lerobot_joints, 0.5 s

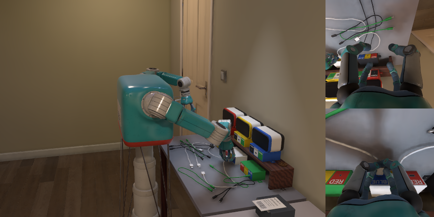R joints 60 10 -68 64 53 -79 18, 486 -20 28, 12 0 -99, 69 72 8, 9, tips 0 -3 121, 8 0 123, 0 19 123, -18 0 123. L joints 46 83 -48 134 79 -82 10, 353 330 217, 15 -1 -99, -61 78 -10, 55, tips 0 34 123, 34 0 123, 0 -34 123, -34 0 123. Torso joints 507. Base. Camera -229 -1583 816, 20 94 -27, 98 -21 -1
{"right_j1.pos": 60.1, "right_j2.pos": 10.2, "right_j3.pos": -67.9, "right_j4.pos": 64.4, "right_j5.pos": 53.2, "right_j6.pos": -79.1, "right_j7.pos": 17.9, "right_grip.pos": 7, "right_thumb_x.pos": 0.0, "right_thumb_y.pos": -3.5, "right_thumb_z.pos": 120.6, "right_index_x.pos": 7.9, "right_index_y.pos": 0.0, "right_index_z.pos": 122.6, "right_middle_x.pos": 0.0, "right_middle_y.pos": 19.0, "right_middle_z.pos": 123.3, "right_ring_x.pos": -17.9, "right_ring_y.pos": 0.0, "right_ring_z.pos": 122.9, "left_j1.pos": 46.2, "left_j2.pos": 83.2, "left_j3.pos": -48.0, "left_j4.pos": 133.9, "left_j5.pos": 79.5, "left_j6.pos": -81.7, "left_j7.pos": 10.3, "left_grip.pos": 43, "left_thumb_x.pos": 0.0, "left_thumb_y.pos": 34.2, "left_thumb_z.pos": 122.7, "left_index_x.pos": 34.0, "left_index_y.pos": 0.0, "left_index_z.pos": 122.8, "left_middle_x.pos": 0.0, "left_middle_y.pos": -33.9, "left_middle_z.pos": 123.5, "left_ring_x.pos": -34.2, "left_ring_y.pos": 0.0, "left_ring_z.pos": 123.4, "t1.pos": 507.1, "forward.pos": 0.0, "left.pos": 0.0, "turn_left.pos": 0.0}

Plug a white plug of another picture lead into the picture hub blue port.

{"right_j1.pos": 61.4, "right_j2.pos": 8.7, "right_j3.pos": -67.2, "right_j4.pos": 59.3, "right_j5.pos": 53.8, "right_j6.pos": -77.7, "right_j7.pos": 14.9, "right_grip.pos": 0, "right_thumb_x.pos": 0.0, "right_thumb_y.pos": 21.9, "right_thumb_z.pos": 98.7, "right_index_x.pos": -30.0, "right_index_y.pos": 0.0, "right_index_z.pos": 83.7, "right_middle_x.pos": 0.0, "right_middle_y.pos": -22.1, "right_middle_z.pos": 87.8, "right_ring_x.pos": 21.5, "right_ring_y.pos": 0.0, "right_ring_z.pos": 88.4, "left_j1.pos": 46.2, "left_j2.pos": 83.1, "left_j3.pos": -48.0, "left_j4.pos": 133.7, "left_j5.pos": 79.4, "left_j6.pos": -81.7, "left_j7.pos": 10.1, "left_grip.pos": 43, "left_thumb_x.pos": 0.0, "left_thumb_y.pos": 34.1, "left_thumb_z.pos": 122.7, "left_index_x.pos": 34.5, "left_index_y.pos": 0.0, "left_index_z.pos": 122.8, "left_middle_x.pos": 0.0, "left_middle_y.pos": -34.4, "left_middle_z.pos": 123.4, "left_ring_x.pos": -34.2, "left_ring_y.pos": 0.0, "left_ring_z.pos": 123.3, "t1.pos": 507.2, "forward.pos": 0.0, "left.pos": 0.0, "turn_left.pos": 0.0}
